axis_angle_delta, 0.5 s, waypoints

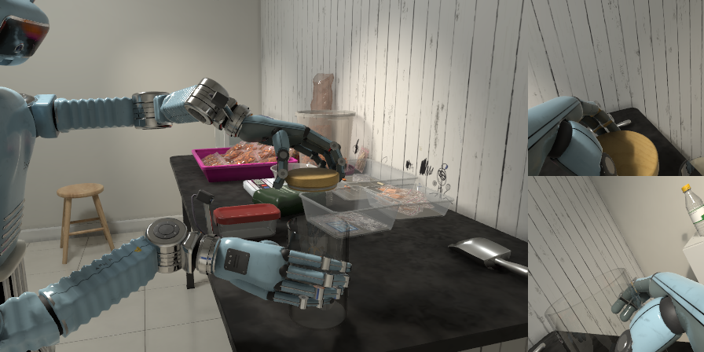R 653 -359 106, 85 39 -34, 44 -89 9, 101, tips 16 32 127, 25 150 126, 6 149 127, -12 146 122, -28 141 106. L 684 -246 224, 4 -51 -86, -100 6 -7, 104, tips 16 -31 126, 25 -151 126, 6 -152 126, -12 -144 122, -27 -143 106. Camera 401 -958 406, 26 94 -23, 96 -27 -1

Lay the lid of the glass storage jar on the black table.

right position: 0.7 -3.8 -1.1; rotation: -0.42 -0.26 -0.87 0.4; gripper: 8.6; thumb: 0.0 1.3 0.2; index: -0.1 -1.9 0.4; middle: 0.1 -1.2 0.2; ring: 0.0 -0.3 0.1; little: 0.0 0.0 0.0
left position: 1.7 1.1 -7.7; rotation: -0.98 0.04 0.21 2.4; gripper: 8.8; thumb: 0.0 -1.5 0.2; index: -0.2 1.9 0.4; middle: 0.0 1.2 0.2; ring: 0.1 0.1 0.0; little: 0.0 -0.1 0.0
